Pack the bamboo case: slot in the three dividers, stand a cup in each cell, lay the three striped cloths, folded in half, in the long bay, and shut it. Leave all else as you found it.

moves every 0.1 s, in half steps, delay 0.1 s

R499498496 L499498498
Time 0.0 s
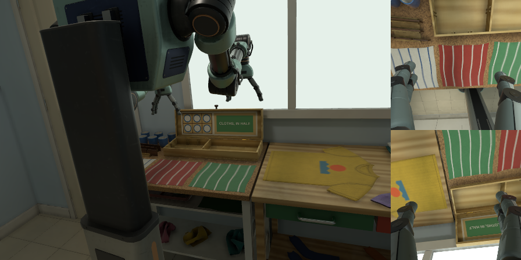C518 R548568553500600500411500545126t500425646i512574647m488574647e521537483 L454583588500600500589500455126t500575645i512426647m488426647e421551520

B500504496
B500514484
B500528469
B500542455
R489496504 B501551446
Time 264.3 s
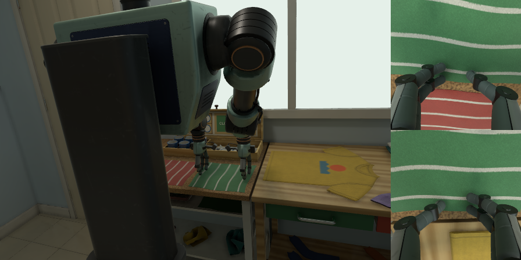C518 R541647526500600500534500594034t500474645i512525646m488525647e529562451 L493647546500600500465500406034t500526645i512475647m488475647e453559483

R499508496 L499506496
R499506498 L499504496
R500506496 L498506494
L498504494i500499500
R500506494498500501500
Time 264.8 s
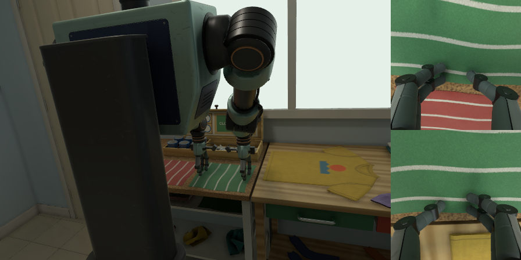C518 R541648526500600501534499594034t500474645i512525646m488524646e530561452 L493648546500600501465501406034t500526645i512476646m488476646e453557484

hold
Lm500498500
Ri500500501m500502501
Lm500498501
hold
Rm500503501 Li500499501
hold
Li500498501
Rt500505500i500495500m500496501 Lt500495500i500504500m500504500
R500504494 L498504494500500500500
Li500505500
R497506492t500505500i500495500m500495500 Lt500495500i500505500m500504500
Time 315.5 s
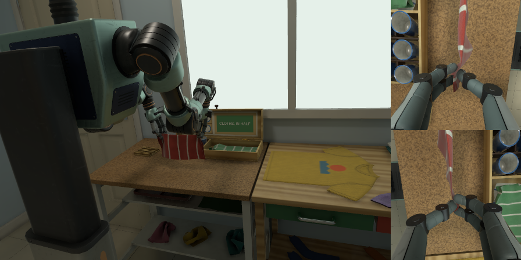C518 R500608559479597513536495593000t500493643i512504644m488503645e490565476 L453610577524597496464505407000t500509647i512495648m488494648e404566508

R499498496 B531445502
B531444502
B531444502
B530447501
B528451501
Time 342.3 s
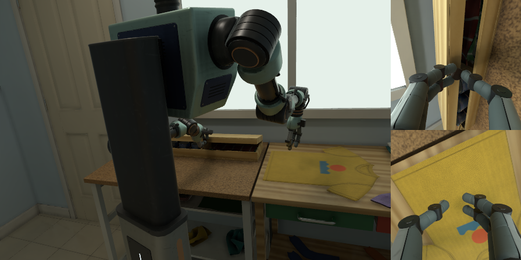C518 R596624539494599513566494575022t500480645i512519647m488519647e557559464 L499623581530556577479583448008t500517644i512493646m488491645e429584476

L499522498508500497500t500496499
L499520498507500495500
L500518500507500495500i500502499
L500516500506500498500
L500510500506500498500
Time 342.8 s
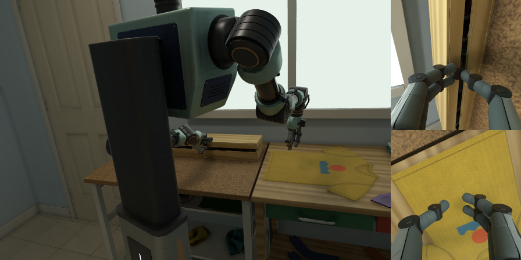C518 R596624539494599513566494575022t500480645i512519647m488519647e557559464 L498630580532551580481586453008t500517645i512493645m488491645e429583474

L501506502m500501500
L501506502504500499500
L503502503
hold
L502496506i500501500m500502500
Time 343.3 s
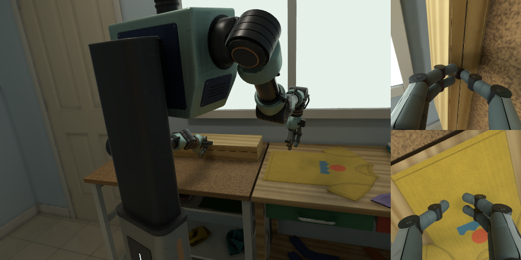C518 R596624539494599513566494575022t500480645i512519647m488519647e557559464 L498632579532549581482587455006t500516644i512494645m488492645e429583473

Lt500495499i500502500
Lt500494498i500502499m500503499
Lt500493498i500503499m500503499
Lt500493498i500503499m500503499
L499498498500500500500m500503499
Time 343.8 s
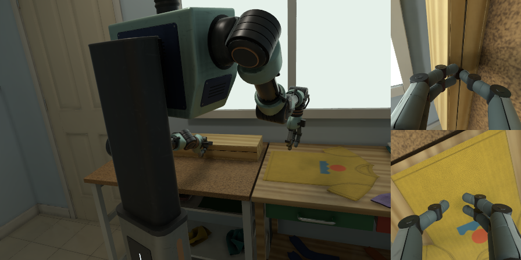C518 R596624539494599513566494575022t500480645i512519647m488519647e557559464 L498632579532549581482587454002t500514644i512496644m488494645e429583473

hold
hold
hold
hold
Rt500494500i500506500m500506500 L499492498t500496498i500501499m500501499
Rt500486500i500514500m500514500 L497490492t500507501i500488502m500489502
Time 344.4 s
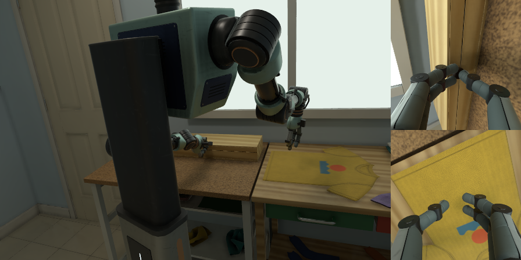C518 R596624539494599513566494575022t500480645i512519647m488519647e557559464 L498632579532549581481587454002t500514644i512496645m488494645e429583473

Rt500478500i500522500m500522500 L494488483t500523502i500475503m500471503
Rt500478500i500522500m500522500 L490486478t500532502i500461502m500464502
L488482474498500501500t500528501m500473501
L491478476494500502500i500478499m500481499
L492472479491500503500
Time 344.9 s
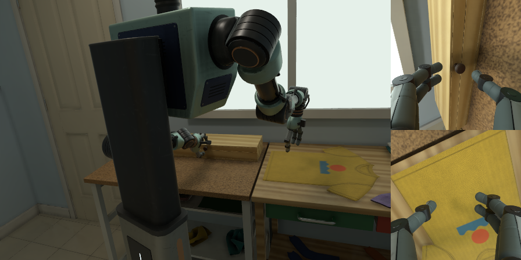C518 R596624539494599513566494575071t500455645i512543647m488543647e557559464 L496628574532550580481586453064t500542646i512461647m488462648e426581467

L491470482489500504500
L492470484487500505500
L492470484487500505500
L494470483487500505500
L493470481486500507500
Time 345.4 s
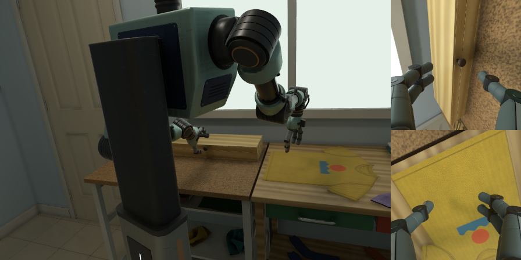C518 R596624539494599513566494575074t500454645i512545647m488545647e557559464 L494621569530561574478579444075t500547646i512455647m488455647e425581466

L494470483488500507500
L494472485489500504500
L494480489491500503500
L495486493492500503500
L499490496
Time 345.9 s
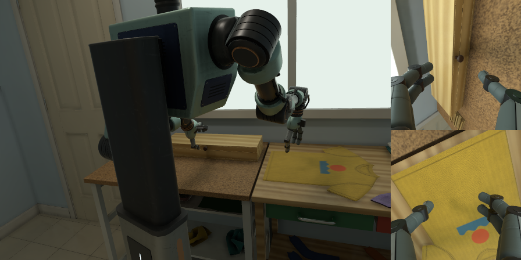C518 R596624539494599513566494575074t500454645i512545647m488545647e557559464 L493615566527570567474572435075t500547646i512455647m488455647e425581467

hold
hold
hold
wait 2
L498500501
hold
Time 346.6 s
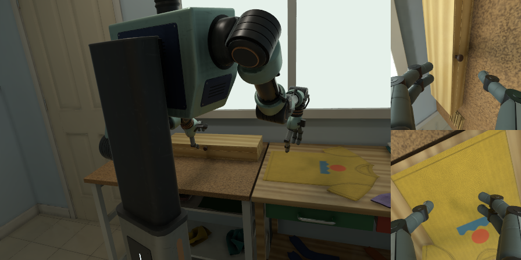C518 R596624539494599513566494575074t500454645i512545647m488545647e557559464 L493614566526570566474571435075t500547646i512455647m488455647e425581467

hold
hold
hold
hold
hold
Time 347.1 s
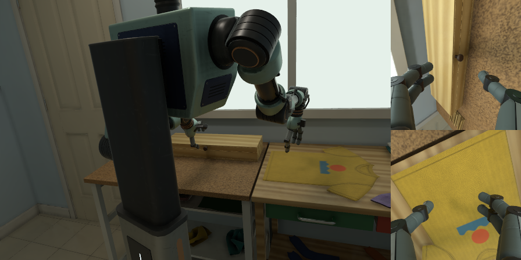C518 R596624539494599513566494575074t500454645i512545647m488545647e557559464 L493614566526570566474571435075t500547646i512455647m488455647e425581467

hold
hold
hold
